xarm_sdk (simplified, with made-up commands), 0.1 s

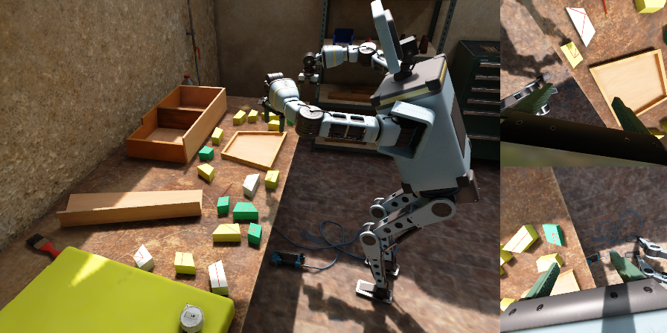R 649 -344 220, -1 0 -100, -99 -15 1, 93. L 604 204 284, 0 1 -100, 87 -50 0, 110. Base. Camera -7 1466 1007, 42 -71 -56, -87 -49 -3
right.set_servo_cartesian([648.6, -344.2, 219.9, 179.5, 0.3, -81.2])
right.set_gripper_position(722)
left.set_servo_cartesian([604.1, 204.1, 284.2, -179.9, -0.4, 59.9])
left.set_gripper_position(850)
base.move(0.0, 0.0, 0.0)

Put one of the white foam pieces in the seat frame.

right.set_servo_cartesian([636.8, -303.8, 219.9, 179.5, 0.3, -84.2])
right.set_gripper_position(564)
left.set_servo_cartesian([604.3, 204.2, 284.1, -179.9, -0.4, 59.9])
